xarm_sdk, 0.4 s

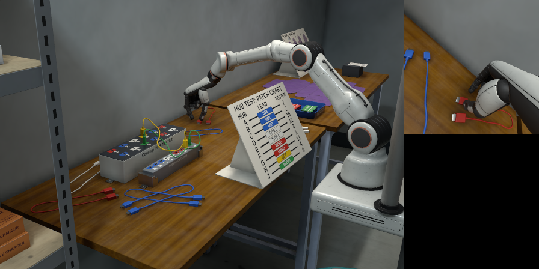R 843 -109 909, -3 -1 -100, 99 16 -3, 11, tips 21 43 176, 22 90 178, 9 62 105, -14 57 94, -30 55 84. Base. Camera -224 1517 1560, 50 -79 -36, -84 -54 1
arm.set_servo_cartesian([842.9, -109.4, 908.9, -178.4, 0.1, 99.0])
arm.set_gripper_position(69)
arm.move_thumb(21.3, 43.3, 176.2)
arm.move_index(21.9, 89.6, 178.2)
arm.move_middle(9.2, 61.6, 105.4)
arm.move_ring(-14.1, 57.3, 94.1)
arm.move_little(-30.2, 55.5, 84.4)
base.move(0.0, 0.0, 0.0)

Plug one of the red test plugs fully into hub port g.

arm.set_servo_cartesian([841.0, -110.3, 904.8, -178.3, 0.0, 99.1])
arm.set_gripper_position(65)
arm.move_thumb(21.5, 43.6, 176.2)
arm.move_index(21.2, 89.6, 177.8)
arm.move_middle(9.1, 62.4, 104.9)
arm.move_ring(-14.2, 57.3, 93.4)
arm.move_little(-29.9, 55.5, 84.0)
